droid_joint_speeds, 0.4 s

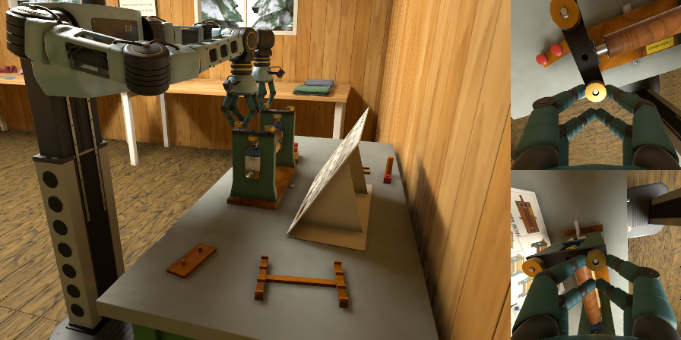R joints 75 2 -73 78 -109 102 81, 454 69 244, 0 -1 -100, -99 14 0, 21, tips 18 -19 130, 19 19 130, -19 6 126, -19 -7 126. L joints 90 76 -91 111 -91 89 -75, 433 356 243, 1 0 -100, -34 -94 0, 20, tips 19 18 131, 19 -19 131, -19 -6 127, -19 6 127. Torso joints 766. Base. Camera 778 -890 481, -26 90 -36, 96 28 1

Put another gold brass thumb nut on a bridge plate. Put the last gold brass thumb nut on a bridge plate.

[-0.04, 0.07, 0.08, -0.01, -0.05, 0.02, 2.10, 0.95, 0.000, 0.000, 0.000, 0.000, 0.000, 0.000, 0.000, 0.000, 0.000, 0.000, 0.000, 0.000, -0.03, -0.06, 0.04, -0.17, 0.00, 0.00, -2.32, 0.95, 0.000, 0.000, 0.000, 0.000, 0.000, 0.000, 0.000, 0.000, 0.000, 0.000, 0.000, 0.000, -0.001, 0.000, 0.000, 0.000]
